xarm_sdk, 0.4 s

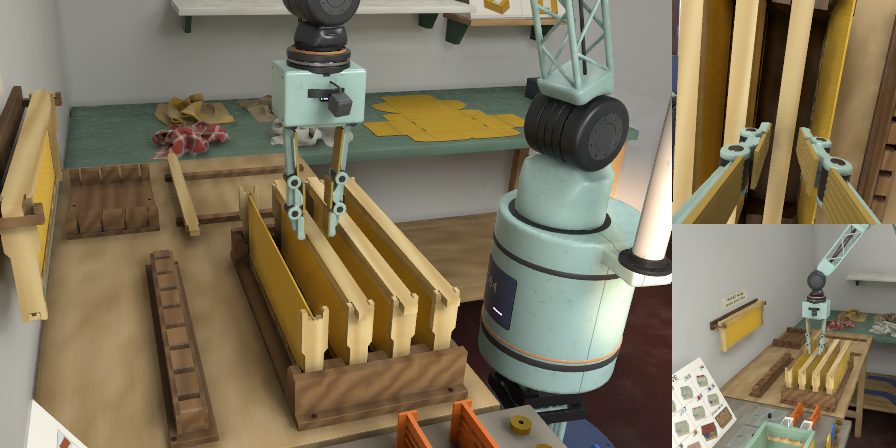R 559 166 182, 0 0 -100, 100 10 0, 35. Base. Camera 743 1097 621, -21 -88 -42, -98 21 4
arm.set_servo_cartesian([558.7, 165.8, 181.9, 179.8, -0.2, 95.7])
arm.set_gripper_position(170)
base.move(0.0, 0.0, 0.0)

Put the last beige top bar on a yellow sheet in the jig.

arm.set_servo_cartesian([571.1, 134.0, 211.1, 180.0, -0.2, 95.7])
base.move(0.1, 0.0, 0.0)
